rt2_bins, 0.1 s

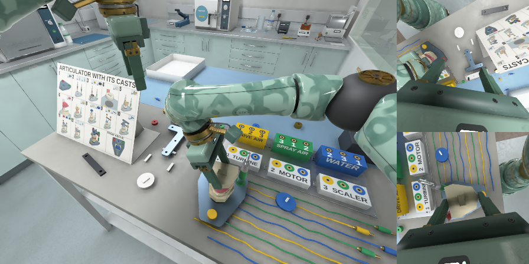R 396 -59 143, -16 -41 -90, -93 36 0, 69. L 515 145 348, -1 0 -100, 88 48 -1, 82. Base. Head 0 42. Camera 139 0 515, 74 0 -67, 0 -100 0

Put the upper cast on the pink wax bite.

0 129 128 125 130 128 127 117 128 128 128 128 128 128 66 128 128 128 128 128
